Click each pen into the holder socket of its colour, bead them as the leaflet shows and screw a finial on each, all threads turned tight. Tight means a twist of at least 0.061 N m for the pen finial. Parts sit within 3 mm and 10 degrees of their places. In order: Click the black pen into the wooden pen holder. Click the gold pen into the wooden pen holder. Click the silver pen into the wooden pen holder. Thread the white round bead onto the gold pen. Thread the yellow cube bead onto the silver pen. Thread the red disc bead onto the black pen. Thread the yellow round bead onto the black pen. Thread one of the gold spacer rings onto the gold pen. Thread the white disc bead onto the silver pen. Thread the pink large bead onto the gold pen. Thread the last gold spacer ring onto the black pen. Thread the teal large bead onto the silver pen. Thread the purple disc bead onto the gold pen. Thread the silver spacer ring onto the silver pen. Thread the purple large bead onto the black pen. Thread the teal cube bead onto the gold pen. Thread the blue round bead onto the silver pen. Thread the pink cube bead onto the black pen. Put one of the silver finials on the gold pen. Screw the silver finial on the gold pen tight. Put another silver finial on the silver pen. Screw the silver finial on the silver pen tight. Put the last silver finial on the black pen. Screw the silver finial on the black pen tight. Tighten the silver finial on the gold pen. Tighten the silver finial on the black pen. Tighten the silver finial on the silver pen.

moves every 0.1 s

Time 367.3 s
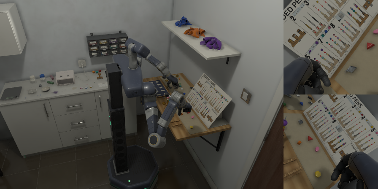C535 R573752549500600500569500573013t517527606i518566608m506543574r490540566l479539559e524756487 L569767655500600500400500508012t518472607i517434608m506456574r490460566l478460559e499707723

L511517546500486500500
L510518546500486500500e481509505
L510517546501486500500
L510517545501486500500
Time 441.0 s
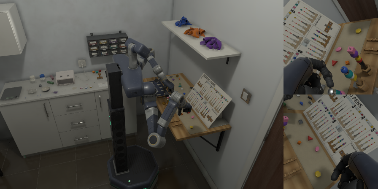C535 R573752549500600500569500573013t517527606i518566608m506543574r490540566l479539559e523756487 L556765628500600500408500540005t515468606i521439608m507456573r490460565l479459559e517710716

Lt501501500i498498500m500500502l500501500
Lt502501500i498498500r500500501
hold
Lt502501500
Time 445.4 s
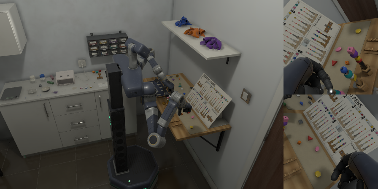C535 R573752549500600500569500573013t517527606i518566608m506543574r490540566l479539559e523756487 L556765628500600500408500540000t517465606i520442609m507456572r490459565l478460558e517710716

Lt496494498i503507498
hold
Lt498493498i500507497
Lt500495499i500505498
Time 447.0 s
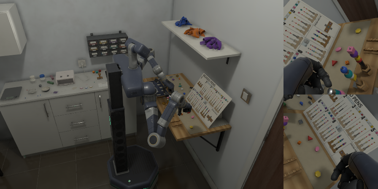C535 R573752549500600500569500573013t517527606i518566608m506543574r490540566l479539559e523756487 L556765628500600500408500540008t517469607i519437608m506456574r490460566l478461559e517710716

L499500500500497500500l501500500
L498500500500481500500e521501486
L497500501500463500500
L497499500500453500500e551489456
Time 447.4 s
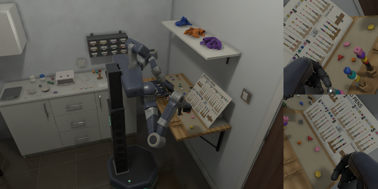C535 R573752549500600500569500573013t517527606i518566608m506543574r490540566l479539559e524756487 L555765628500600500401500512008t517470607i518437608m506456574r490460566l479461559e525710710

L498499499500453500500e548484447
L498499499501469499500e530486463
L498499500501488499500
hold
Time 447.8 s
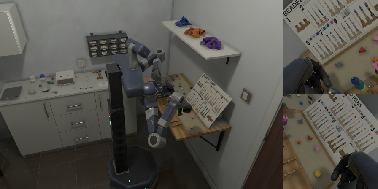C535 R573752548500600500569500573013t517527606i518566608m506543574r490540566l479539559e524756487 L555765627501600500406500467008t517470607i518437608m506456574r490460566l479461559e539705696

hold
hold
hold
L500499500t500495500i500506500
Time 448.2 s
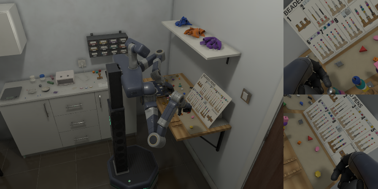C535 R573752549500600500569500573013t517527606i518566608m506543574r490540566l479539559e524756487 L555765628500600500406500467008t517470607i518437608m506456574r490460566l479461559e539705695

L500499500
hold
Lt500502500i500506500
Lt501499498i501504498
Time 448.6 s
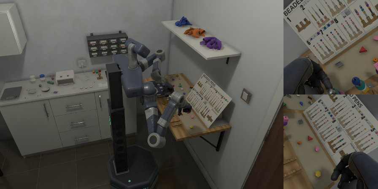C535 R573752549500600500569500573013t517527606i518566608m506543574r490540566l479539559e523756487 L556765627500600500406500467003t517467607i518443609m506457574r490460566l479461559e539705695

Lt501492495i502510494m500500497r500500498l500499498
Lt502484491i503514489r500500497
Lt502484491i503514490m500500497l501500497
Lt502482490i503516489m500500497r500500497l501500498
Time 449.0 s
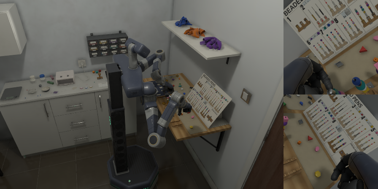C535 R573752549500600500569500573013t517527606i518566608m506543574r490540566l479539559e524756487 L556765628500600500406500467001t518466606i519443608m506456571r490460563l479460557e539705695

Li503517489m500500497r500500497l501500498
Lm500500497r500500497l500500498
Lt502483490m500500497r500500497l500500498
L499500500500504501500
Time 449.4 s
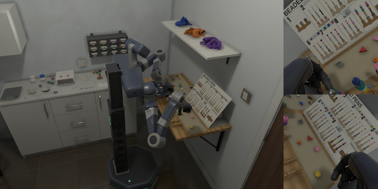C535 R573752549500600500569500573013t517527606i518566608m506543574r490540566l479539559e523756487 L556765627500600500405500467001t517465606i519443608m506456567r490460560l479460554e539705695

L499500501500521501500m500500497r500499497l500499498e480501524
L499500501500539500500
L499500501500547500500m500500497l500499498e451513548
L500500501499546500500e448507541
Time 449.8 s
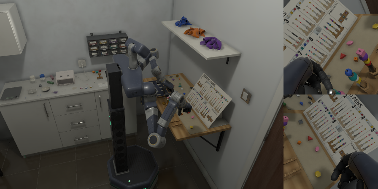C535 R573752549500600500569500573013t517527606i518566608m506543574r490540566l479539559e524756487 L556765627499600501403499523001t518465606i518443608m506456564r490459558l479459552e525707710

L500500500499531499500m500499498r499499499l500499499
hold
L499500500e496499503
Lr500499499
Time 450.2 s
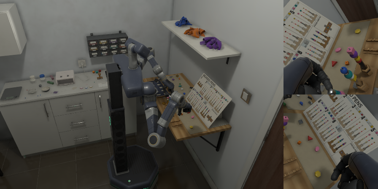C535 R573752549500600500569500573013t517527606i518566608m506543574r490540566l479539559e524756487 L556765627500600500409500541001t519465606i518443608m506455563r490459557l478458551e516707716

hold
hold
hold
L499500500500517500500
L499500500500534500500
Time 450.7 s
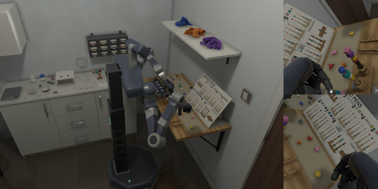C535 R573752549500600500569500573013t517527606i518566608m506543574r490540566l479539559e524756487 L556765627500600500417500556001t519465606i518443608m506455563r490458556l478458551e514708717

L499500501500539500500
L499500500500536500500
L499500499500524500500
Lt498484491i504518487r500499499
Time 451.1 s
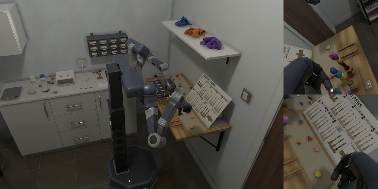C535 R573752549500600500569500573013t517527606i518566608m506543574r490540566l479539559e524756487 L557765627500600500447500585000t521465606i518443609m506455563r490458556l478458551e510715720

hold
hold
Lt498491495i502511493
Lt500499500i500501500
Lt500501500i500499500r500501500
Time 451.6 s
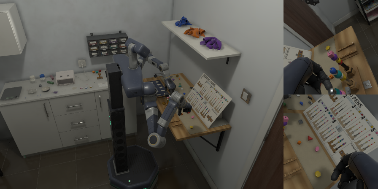C535 R573752549500600500569500573013t517527606i518566608m506543574r490540566l479539559e524756487 L557765627500600500447500585001t521465606i518443609m506455563r490457556l478458551e510715720

Lt500503500i500497500
Lt500504500i500496500
Lt500506501i500494499m500501502r500501502l500501501
Lt498503500i499495499m500501506r500501506
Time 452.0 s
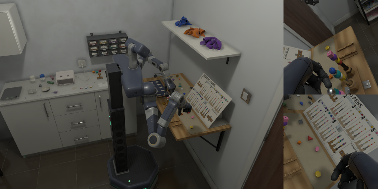C535 R573752549500600500569500573013t517527606i518566608m506543574r490540566l479539559e524756487 L556765627500600501448500585009t521470607i518437608m506456564r490459557l478459552e510715720

Lt497501500i499498499m500501509r500501505l500502505
Lm500501507l500501504
Li500501500m500500505r500500502
L499500501500493500500r500500502l501500502
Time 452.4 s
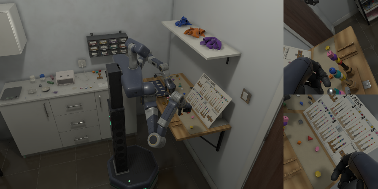C535 R573752549500600500569500573013t517527606i518566608m506543574r490540566l479539559e524756487 L556765627500600500446500584009t518470606i518436608m506457572r490459562l478460556e510715720

L499500501500478500500m500500502
L498500501500467500500m500499502r500500502l500500502e506483495
L497500500500463500500r500500502l500500502
L498500500500461500500r500500502
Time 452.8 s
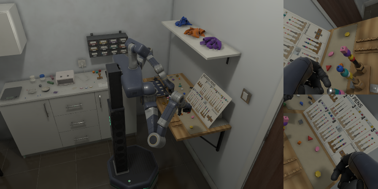C535 R573752549500600500569500573013t517527606i518566608m506543574r490540566l479539559e524756487 L556765628499600501413499549009t518470606i518436608m506456574r490459564l478460558e513709718

L498499500500459500500r500500502
L499499500500457499500l501500501
L499499500500455499500e548486457
L498499500500455500500
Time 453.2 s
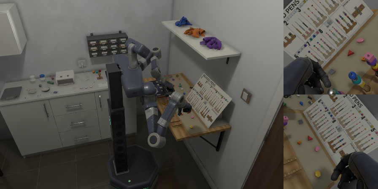C535 R573752549500600500569500573013t517527606i518566608m506543574r490540566l479539559e524756487 L556765628500600499401500486009t518470606i518436608m506456574r490459566l479460559e530703704

L497499500500468500500e529492464
L498500500501487500500
L498500501
hold
